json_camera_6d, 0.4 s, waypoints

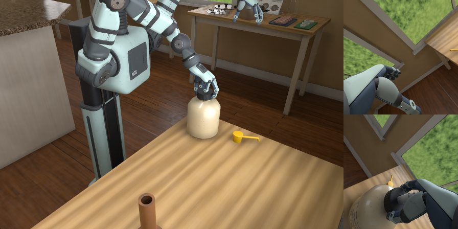R 123 -77 1004, 1 85 53, 86 26 -44, 50, tips 10 8 105, 21 71 105, 6 71 105, -8 36 47. L 305 -382 1111, 0 84 54, -90 -23 36, 81, tips 13 10 103, 18 -89 104, 3 -89 105, -11 -90 102. Base. Camera 641, 0 -84 -54
{"right": {"position": [0.123, -0.077, 1.004], "rotation": [0.516, -0.457, 0.725, 0.857, 0.263, -0.444], "gripper": 0.050, "thumb": [0.010, 0.008, 0.105], "index": [0.021, 0.071, 0.105], "middle": [0.006, 0.071, 0.105], "ring": [-0.008, 0.036, 0.047]}, "left": {"position": [0.305, -0.382, 1.111], "rotation": [-0.427, 0.485, -0.763, -0.904, -0.229, 0.361], "gripper": 0.081, "thumb": [0.013, 0.010, 0.103], "index": [0.018, -0.089, 0.104], "middle": [0.003, -0.089, 0.105], "ring": [-0.011, -0.090, 0.102]}, "base": [0.000, 0.000, 0.000]}

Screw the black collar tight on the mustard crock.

{"right": {"position": [0.122, -0.072, 1.009], "rotation": [0.717, -0.367, 0.592, 0.697, 0.378, -0.609], "gripper": 0.035, "thumb": [0.020, 0.034, 0.100], "index": [0.018, 0.057, 0.104], "middle": [0.005, 0.059, 0.103], "ring": [-0.008, 0.036, 0.047]}, "left": {"position": [0.306, -0.381, 1.111], "rotation": [-0.427, 0.485, -0.763, -0.904, -0.229, 0.361], "gripper": 0.081, "thumb": [0.013, 0.010, 0.103], "index": [0.018, -0.089, 0.104], "middle": [0.003, -0.089, 0.105], "ring": [-0.011, -0.090, 0.102]}, "base": [0.000, 0.000, 0.000]}
